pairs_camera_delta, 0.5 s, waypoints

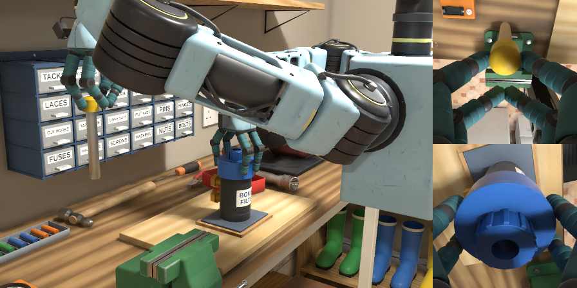R 46 45 1108, -1 97 24, 67 19 -72, 70, tips 19 -43 131, 19 43 131, -19 44 131, -19 -43 131. L -195 -72 789, -1 97 25, 54 -20 82, 22, tips 19 19 131, 19 -19 131, -19 -6 127, -19 6 127. Base. Camera 474, 1 -97 -24

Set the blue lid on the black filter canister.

R: position x=+1 y=+2 z=+0 rotation rx=-0.5 ry=+43.0 rz=+10.8 grip=-15 thumb thumb_x=+0 thumb_y=+27 thumb_z=-5 index index_x=+3 index_y=-43 index_z=-11 middle middle_x=+3 middle_y=-42 middle_z=-11 ring ring_x=+3 ring_y=+42 ring_z=-11 | L: position x=+0 y=-1 z=+0 rotation rx=+0.0 ry=+0.0 rz=+0.1 grip=-15 thumb thumb_x=+0 thumb_y=-13 thumb_z=-5 index index_x=+2 index_y=+20 index_z=-8 middle middle_x=+0 middle_y=+6 middle_z=-3 ring ring_x=+0 ring_y=-6 ring_z=-3 | base forward=+0 left=+0 turn_left=+0.0
